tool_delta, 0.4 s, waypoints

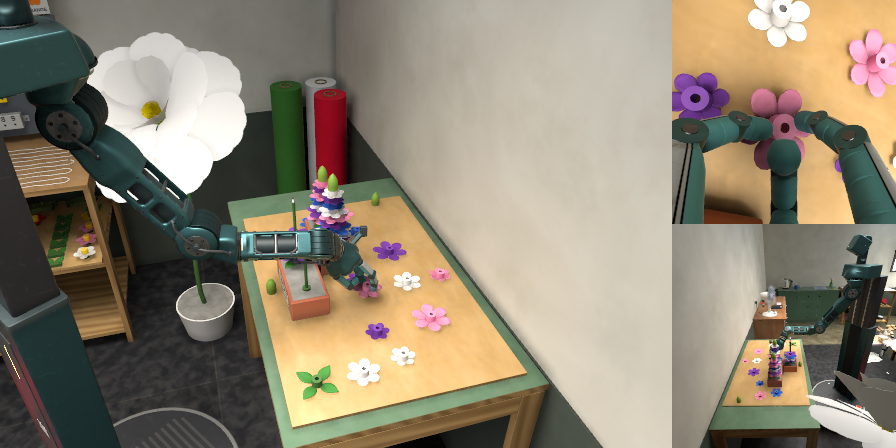R 65 922 1108, 52 85 8, 15 -1 -99, 24, tips 0 -20 142, 17 10 156, 19 -11 99. Base. Camera 1731, -1 55 84, 100 1 0

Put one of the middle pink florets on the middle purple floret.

R541459347486500517496t500502499i497498499m500500500 B500500500
